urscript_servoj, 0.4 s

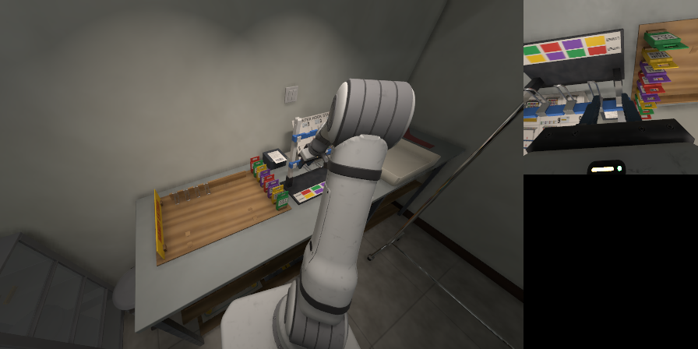R joints 29 21 106 25 36 -59, 585 -224 206, 40 7 -91, -20 98 -2, 39. Torso joints 526. Base. Head -14 41. Camera 5 129 715, 73 -18 -66, -24 -97 0
servoj([0.5015, 0.3704, 1.8535, 0.4412, 0.6272, -1.0267])
rq_move(166)
set_torso([0.526])
set_base([0.000, 0.000, 0.0000])
set_head([-0.2474, 0.7211])

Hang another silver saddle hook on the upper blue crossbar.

servoj([0.2584, 0.2485, 2.0390, 0.1337, 0.4408, -0.5230])
set_base([0.000, 0.000, -0.0001])
set_head([-0.2484, 0.7210])
